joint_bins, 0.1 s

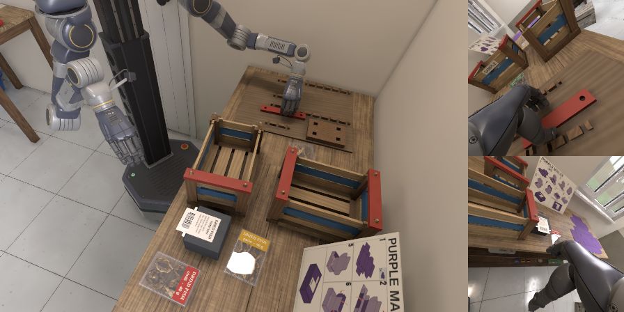R joints 83 28 -76 139 26 -104 18, 357 -235 194, 0 0 -100, 100 0 0, 96, tips 15 -12 123, 21 106 124, 4 106 125, -13 107 122, -28 104 102. L joints 82 48 -67 69 80 -85 -81, 424 433 48, 0 0 -100, -55 83 0, 45, tips 14 -17 124, 21 -77 125, 4 -77 125, -13 -78 121, -28 -80 109. Torso joints 576. Base. Camera 930 -362 826, -44 44 -78, 65 76 6

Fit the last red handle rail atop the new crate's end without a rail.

128 128 128 128 128 128 128 255 128 128 128 128 128 128 128 128 128 128 128 128 128 128 128 128 126 128 125 127 130 125 101 128 126 128 128 130 128 128 130 128 128 130 128 128 130 128 128 128 128 128
